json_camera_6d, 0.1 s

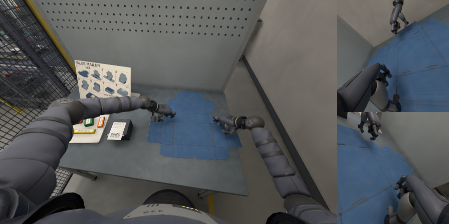R 313 97 742, -4 59 81, -49 -72 50, 30, tips 16 15 107, 16 78 109, 6 43 74, -10 40 66, -21 39 60. L -10 48 783, 6 61 79, -94 31 -16, 31, tips 16 -15 111, 16 -79 112, 6 -44 74, -10 -40 66, -21 -39 60. Base. Head 4 51. Camera 680, 0 -63 -78
{"right": {"position": [0.313, 0.097, 0.742], "rotation": [-0.870, 0.374, -0.321, -0.491, -0.715, 0.497], "gripper": 0.030, "thumb": [0.016, 0.015, 0.107], "index": [0.016, 0.078, 0.109], "middle": [0.006, 0.043, 0.074], "ring": [-0.010, 0.040, 0.066], "little": [-0.021, 0.039, 0.060]}, "left": {"position": [-0.010, 0.048, 0.783], "rotation": [0.343, 0.730, -0.591, -0.937, 0.307, -0.164], "gripper": 0.031, "thumb": [0.016, -0.015, 0.111], "index": [0.016, -0.079, 0.112], "middle": [0.006, -0.044, 0.074], "ring": [-0.010, -0.040, 0.066], "little": [-0.021, -0.039, 0.060]}, "base": [0.000, 0.000, 0.000], "head": [0.076, 0.889]}

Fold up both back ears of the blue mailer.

{"right": {"position": [0.322, 0.077, 0.761], "rotation": [-0.813, 0.442, -0.379, -0.578, -0.693, 0.431], "gripper": 0.031, "thumb": [0.016, 0.016, 0.108], "index": [0.016, 0.077, 0.108], "middle": [0.006, 0.043, 0.074], "ring": [-0.010, 0.040, 0.066], "little": [-0.021, 0.039, 0.060]}, "left": {"position": [-0.014, 0.036, 0.797], "rotation": [0.392, 0.717, -0.576, -0.915, 0.369, -0.164], "gripper": 0.025, "thumb": [0.016, -0.022, 0.108], "index": [0.017, -0.071, 0.107], "middle": [0.006, -0.043, 0.073], "ring": [-0.010, -0.040, 0.064], "little": [-0.021, -0.039, 0.059]}, "base": [0.000, 0.000, 0.000], "head": [0.075, 0.889]}
